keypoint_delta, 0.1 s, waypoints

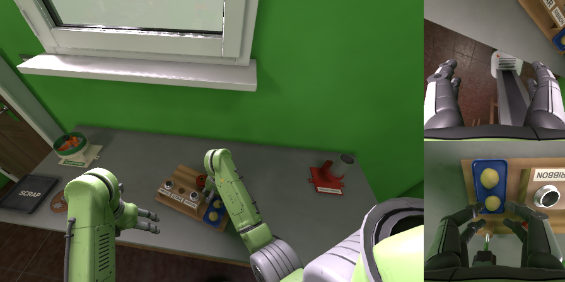R 23 723 352, 0 100 1, -91 0 42, 34, tips 19 -25 147, 18 25 146, -18 25 146, -18 -24 146. L -246 601 184, 0 100 0, 98 0 22, 126, tips 18 74 147, 18 -74 147, -18 -74 147, -18 74 147. Base. Camera 803, 0 73 68, 100 0 0

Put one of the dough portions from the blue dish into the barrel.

R502500501495499502504499500t500500499i500500500m500500500r500500500 L501500500500500500500500500 B499500500
